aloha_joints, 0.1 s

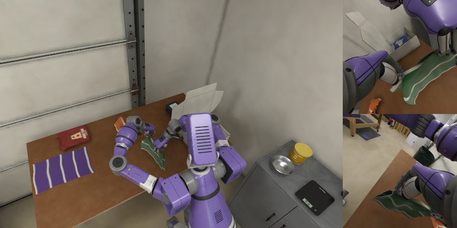R joints 120 26 -76 114 98 -66 -1, 382 77 255, 0 -1 -100, 1 100 -1, 0, tips 13 47 121, 23 55 125, 3 56 126, -12 51 122. L joints 122 39 -81 84 117 -75 -46, 533 84 253, 0 1 -100, 0 100 1, 0, tips 19 -49 121, 23 -59 126, 5 -48 121, -13 -51 122. Torso joints 408. Base. Camera -285 490 1390, 58 -41 -70, -51 -86 8
[2.125, 0.686, -1.420, 1.473, 2.049, -1.306, -0.794, 0.00, 0.019, -0.049, 0.121, 0.023, -0.059, 0.126, 0.005, -0.048, 0.121, -0.013, -0.051, 0.122, 2.086, 0.461, -1.335, 1.996, 1.707, -1.148, -0.016, 0.00, 0.013, 0.047, 0.121, 0.023, 0.055, 0.125, 0.003, 0.056, 0.126, -0.012, 0.051, 0.122, 0.408, 0.000, 0.000, 0.000]

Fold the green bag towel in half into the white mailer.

[2.124, 0.689, -1.419, 1.473, 2.050, -1.306, -0.797, 0.00, 0.021, -0.076, 0.104, 0.020, -0.034, 0.115, 0.005, -0.045, 0.120, -0.013, -0.051, 0.122, 2.087, 0.458, -1.336, 1.994, 1.705, -1.148, -0.013, 0.00, 0.020, 0.077, 0.103, 0.019, 0.033, 0.115, 0.005, 0.043, 0.119, -0.013, 0.051, 0.122, 0.408, 0.001, -0.031, 0.000]
